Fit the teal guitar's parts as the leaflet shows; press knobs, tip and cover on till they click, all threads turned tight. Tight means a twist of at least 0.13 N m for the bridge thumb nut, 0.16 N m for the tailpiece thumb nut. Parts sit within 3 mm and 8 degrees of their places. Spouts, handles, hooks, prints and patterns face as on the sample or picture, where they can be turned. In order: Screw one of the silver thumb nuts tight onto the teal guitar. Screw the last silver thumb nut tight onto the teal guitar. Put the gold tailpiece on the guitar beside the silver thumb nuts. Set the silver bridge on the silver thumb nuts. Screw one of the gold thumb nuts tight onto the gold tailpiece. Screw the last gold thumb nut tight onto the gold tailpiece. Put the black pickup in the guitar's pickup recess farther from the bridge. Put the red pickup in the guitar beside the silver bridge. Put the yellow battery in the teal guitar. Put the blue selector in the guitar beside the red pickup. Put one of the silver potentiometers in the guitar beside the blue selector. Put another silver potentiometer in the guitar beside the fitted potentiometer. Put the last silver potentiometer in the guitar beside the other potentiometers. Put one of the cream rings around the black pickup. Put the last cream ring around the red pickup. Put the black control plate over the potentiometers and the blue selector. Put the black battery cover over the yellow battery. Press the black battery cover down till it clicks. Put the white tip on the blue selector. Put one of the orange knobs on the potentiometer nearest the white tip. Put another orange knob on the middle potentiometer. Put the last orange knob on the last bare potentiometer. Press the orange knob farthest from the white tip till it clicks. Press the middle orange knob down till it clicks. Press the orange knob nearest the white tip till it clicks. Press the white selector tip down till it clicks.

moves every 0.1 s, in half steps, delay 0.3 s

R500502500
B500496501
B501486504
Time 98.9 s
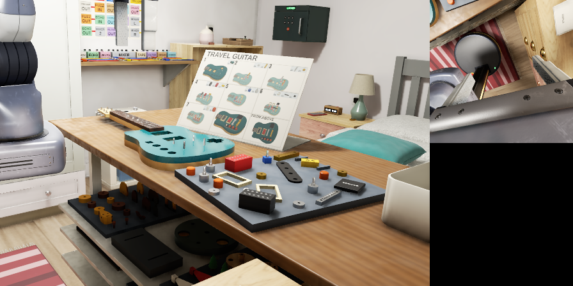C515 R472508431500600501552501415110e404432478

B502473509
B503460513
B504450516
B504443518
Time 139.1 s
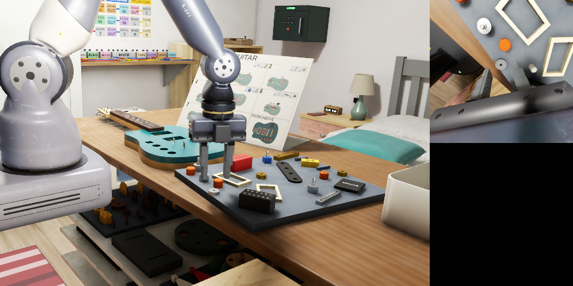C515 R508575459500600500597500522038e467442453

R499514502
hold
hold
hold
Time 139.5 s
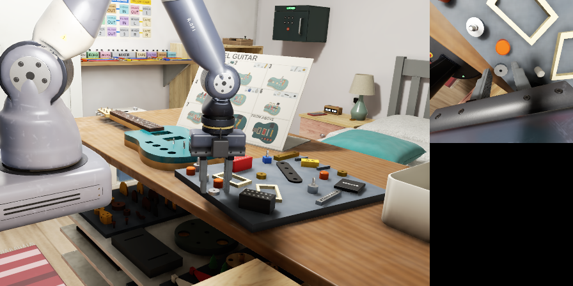C515 R508582459500600501599500515038e474446454

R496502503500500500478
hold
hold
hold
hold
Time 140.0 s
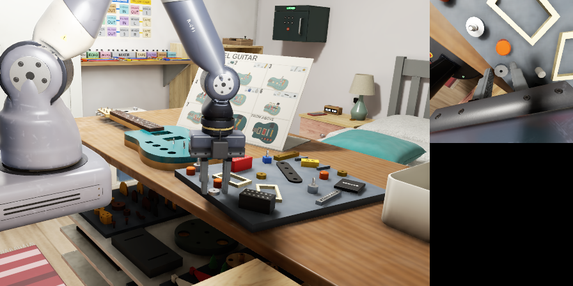C515 R508582459499600501599500515028e474446454

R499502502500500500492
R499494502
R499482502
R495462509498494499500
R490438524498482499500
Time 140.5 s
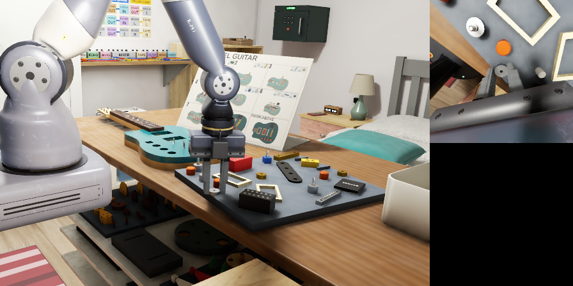C515 R508582459499600501599501515023e474446454

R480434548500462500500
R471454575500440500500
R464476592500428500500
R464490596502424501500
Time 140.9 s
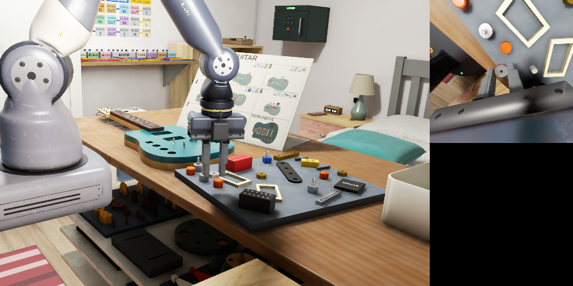C515 R506571462500600500597500525023e466441454

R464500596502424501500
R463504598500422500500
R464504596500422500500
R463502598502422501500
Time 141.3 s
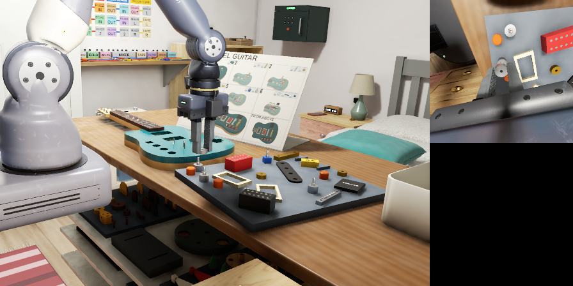C515 R499566482500600500569500572023e456438461

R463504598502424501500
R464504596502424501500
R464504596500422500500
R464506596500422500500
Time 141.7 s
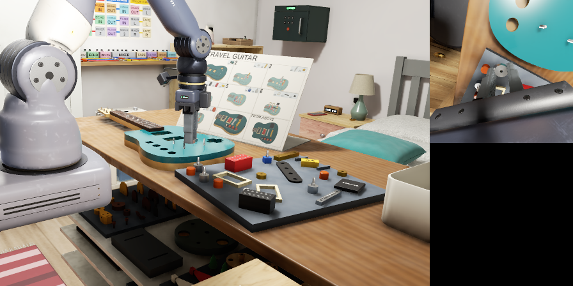C515 R491566502500600500517500598023e454439470

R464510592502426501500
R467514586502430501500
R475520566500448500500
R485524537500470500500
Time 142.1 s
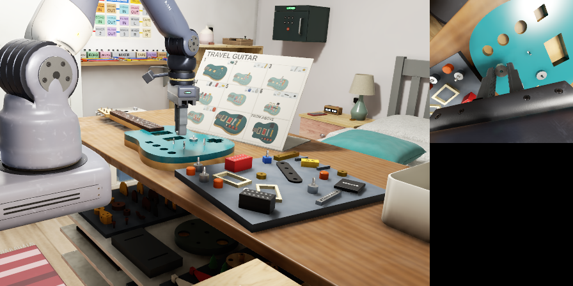C515 R483567523500600500459500591023e451443481

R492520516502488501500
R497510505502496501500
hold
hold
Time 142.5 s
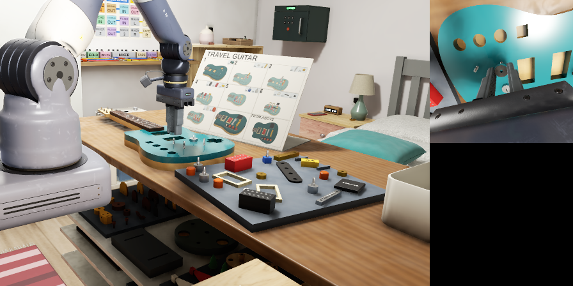C515 R479571535499600500431499573023e451447491

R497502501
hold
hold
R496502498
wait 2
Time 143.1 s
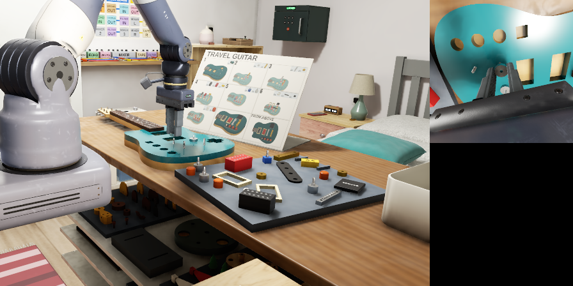C515 R479571535499600501431499572023e451448491

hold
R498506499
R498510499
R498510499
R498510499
